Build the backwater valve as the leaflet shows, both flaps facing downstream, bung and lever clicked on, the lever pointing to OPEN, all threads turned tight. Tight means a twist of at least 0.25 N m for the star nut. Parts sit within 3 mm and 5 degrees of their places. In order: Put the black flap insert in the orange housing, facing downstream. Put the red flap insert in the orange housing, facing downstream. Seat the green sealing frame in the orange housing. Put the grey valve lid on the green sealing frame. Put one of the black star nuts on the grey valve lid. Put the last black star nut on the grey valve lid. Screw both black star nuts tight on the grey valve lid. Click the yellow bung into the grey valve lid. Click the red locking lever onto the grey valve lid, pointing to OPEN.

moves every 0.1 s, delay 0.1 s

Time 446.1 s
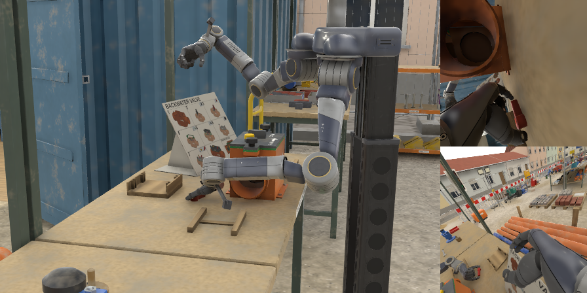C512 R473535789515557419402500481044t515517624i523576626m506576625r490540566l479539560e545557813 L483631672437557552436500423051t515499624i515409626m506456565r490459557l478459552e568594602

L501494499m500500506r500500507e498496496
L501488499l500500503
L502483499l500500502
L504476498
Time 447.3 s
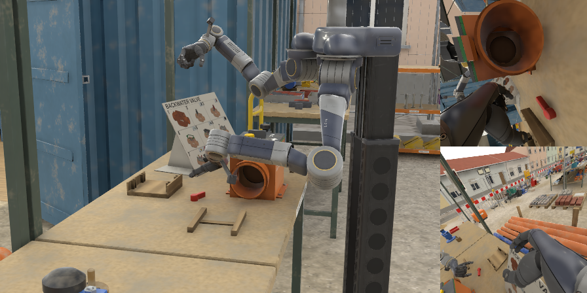C512 R473535789515557419402500481044t515517624i523576626m506576625r490540566l479539560e545557813 L486612670437557552436500423052t515499624i515408626m506456574r490460566l479461560e569589595

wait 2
Lt500501500i501498500m500500504
Lt500505500i504493500m499497522
Lt500510500i506489500m498475543
Lt500511499i507489499m500451545
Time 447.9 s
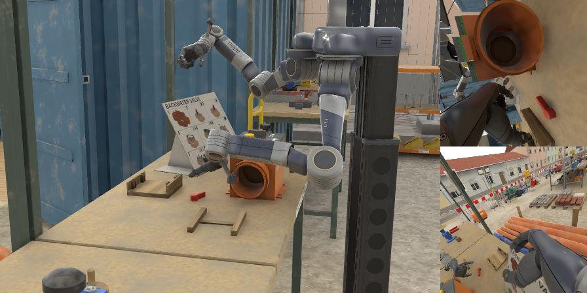C512 R473535789515557419402500481044t515517624i523576626m506576625r490540566l479539560e545557813 L486612670437557552436500423055t515501624i516405626m506457581r490460566l479461560e569589596

Lm501442528
Lt500504499i503497499m502463508
Lm501480500
hold
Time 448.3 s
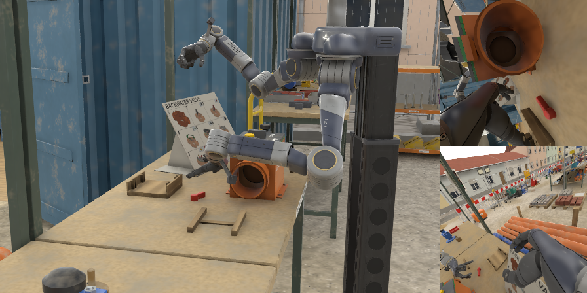C512 R473535789515557419402500481044t515517624i523576626m506576625r490540566l479539560e545557813 L486612670437557552436500423096t515511623i523395624m506401626r490460566l479461560e569589596

hold
L501499500500498496500
L500498500500496491500t500496501i500508501m500505500
L499498500500492483500t500488501i500516501m500512500
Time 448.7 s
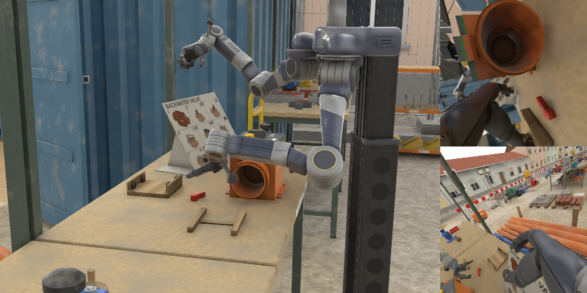C512 R473535789515557419402500481044t515517624i523576626m506576625r490540566l479539560e545557813 L487612670438559552437501422096t515512623i524394624m506394625r490460566l479461560e569589595

L498498501500488476500t500486501m500512500
L497497502500483471500t500487500i500512500m500512500e481486493
L496497502500479469500t500488500i500512500m500512500
L496497501501476470500t500487500i500513500m500512500
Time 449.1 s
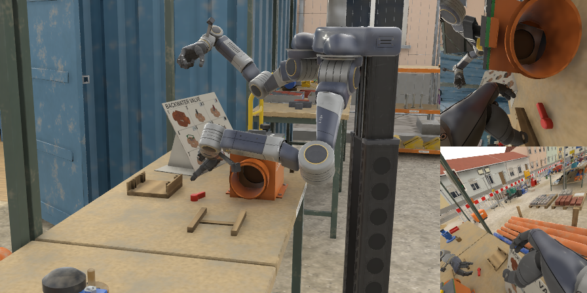C512 R473535789515557419402500481044t515517624i523576626m506576625r490540566l479539560e545557813 L486612670453578541456520413075t515498624i524410625m506407625r490460566l479461560e562584593

L496498501501474473500t500486500i500512500m500512500
L497498502501472476500t500488500i500512500m500512500e497492494
L498498501502471478500t500490500i500505500m500512500
L498499501502471479500t500492500i500505500m500507500
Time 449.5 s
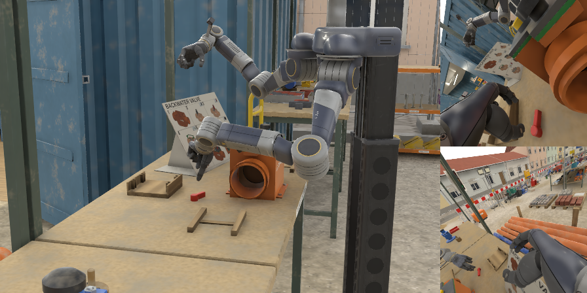C512 R473535789515557419402500481044t515517624i523576626m506576625r490540566l479539560e545557813 L484611671479594527510530405041t515481624i524428625m506424625r490460566l479461560e559580590

L497501501501472481500t500498500i500503500m500505500e497491495
L497503501500474483500t500497500m500503500
L498505500500475484500
L498509500500478485500t501492499i500504499m500504499r500500498l500500498
